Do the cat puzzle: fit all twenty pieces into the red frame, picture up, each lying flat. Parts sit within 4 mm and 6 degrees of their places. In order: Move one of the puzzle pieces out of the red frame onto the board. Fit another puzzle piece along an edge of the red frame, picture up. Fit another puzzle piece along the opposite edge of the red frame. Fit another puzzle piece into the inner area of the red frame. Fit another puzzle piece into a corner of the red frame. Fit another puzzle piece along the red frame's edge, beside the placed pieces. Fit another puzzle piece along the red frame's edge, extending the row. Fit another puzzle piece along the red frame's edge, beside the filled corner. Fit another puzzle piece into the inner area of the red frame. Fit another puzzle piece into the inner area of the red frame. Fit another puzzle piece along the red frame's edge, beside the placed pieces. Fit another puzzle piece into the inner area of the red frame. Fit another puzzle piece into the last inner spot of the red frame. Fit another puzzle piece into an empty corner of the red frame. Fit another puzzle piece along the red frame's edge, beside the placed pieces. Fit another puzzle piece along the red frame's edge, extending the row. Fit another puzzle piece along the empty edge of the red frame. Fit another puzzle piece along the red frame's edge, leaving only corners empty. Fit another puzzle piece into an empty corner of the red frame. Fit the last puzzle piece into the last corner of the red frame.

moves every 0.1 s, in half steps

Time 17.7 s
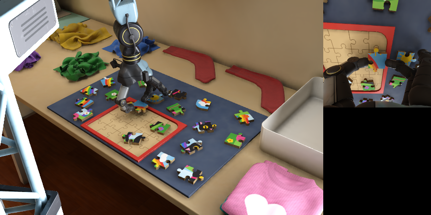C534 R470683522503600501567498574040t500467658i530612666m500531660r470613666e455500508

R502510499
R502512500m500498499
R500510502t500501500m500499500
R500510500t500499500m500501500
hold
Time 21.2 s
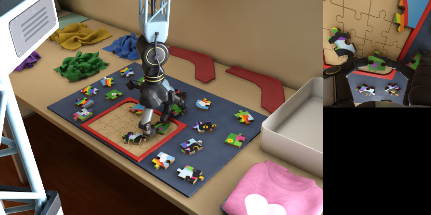C534 R489686496501600501551498586042t500466658i530622660m500531660r470625657e494502488

R500502500m500500499
Rt500503499i500502498m500498499r500498502
Ri500500499r500495505
R500500500i500499500r500494505
R500494500r500496503
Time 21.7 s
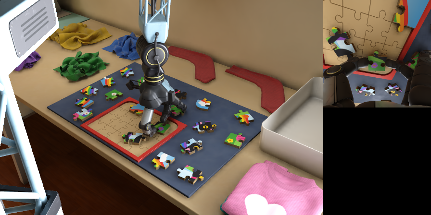C534 R489686496501600502551498586041t500467658i530618663m500531660r470620661e494502488

R498488500i500501499
R496478499500504500500
R492468500500510500500
R482466500500524500500
R469472501500538500500e497474497
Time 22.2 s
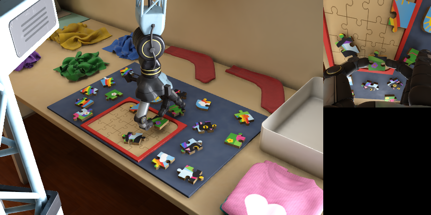C534 R486680496502600502561497579041t500467658i530616665m500531660r470614666e493496487

R453482499500556500500e503488495
R444488501500570500500e513498489
R436494499500580500500
R432498500500584500500
R430502499500586502500
